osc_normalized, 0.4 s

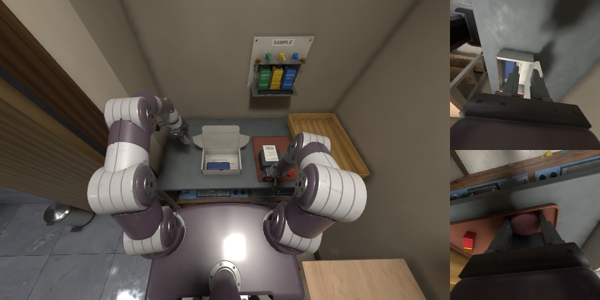R 371 -272 872, 23 0 -97, 2 100 0, 57. L 504 189 1074, 2 -20 -98, 100 -2 2, 26. Base. Camera 13 -2 1706, 55 -1 -83, -2 -100 0

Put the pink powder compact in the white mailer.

[0.002, 0.000, 0.000, 0.000, 0.000, 0.000, -0.09, 0.000, 0.000, 0.000, 0.000, 0.000, 0.000, 0.44, 0.000, 0.000, 0.000]
